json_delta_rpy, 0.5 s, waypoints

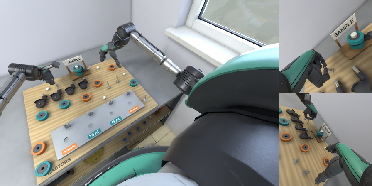R 592 -215 138, 0 1 -100, 86 50 1, 96, tips 15 -12 123, 21 106 124, 4 106 125, -13 107 122, -28 104 102. L 719 102 55, 8 -1 -100, -99 8 -8, 0, tips 17 -35 107, 19 -54 109, 6 -43 74, -10 -40 66, -21 -39 60. Base. Camera 95 -44 555, 45 -36 -81, -58 -82 5

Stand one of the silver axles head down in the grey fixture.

{"right": {"position": {"x": 0.1, "y": 0.1, "z": -0.1}, "thumb": {"thumb_x": -0.1, "thumb_y": 0.1, "thumb_z": 0.0}, "index": {"index_x": 0.0, "index_y": -0.1, "index_z": 0.0}, "middle": {"middle_x": 0.0, "middle_y": -0.1, "middle_z": 0.0}, "ring": {"ring_x": 0.0, "ring_y": -0.1, "ring_z": 0.0}, "little": {"little_x": 0.0, "little_y": -0.1, "little_z": 0.0}}, "left": {"position": {"x": -5.2, "y": 1.1, "z": 12.7}, "rotation": {"roll": 0.0, "pitch": 0.1, "yaw": -0.5}, "thumb": {"thumb_x": 0.9, "thumb_y": -3.7, "thumb_z": -2.4}, "index": {"index_x": 1.0, "index_y": 4.2, "index_z": -2.8}, "middle": {"middle_x": 0.1, "middle_y": -0.1, "middle_z": -5.5}, "ring": {"ring_x": 0.0, "ring_y": 0.0, "ring_z": -4.7}, "little": {"little_x": 0.7, "little_y": -0.1, "little_z": -5.3}}, "base": {"forward": -0.1, "left": 0.1, "turn_left": 0.0}}
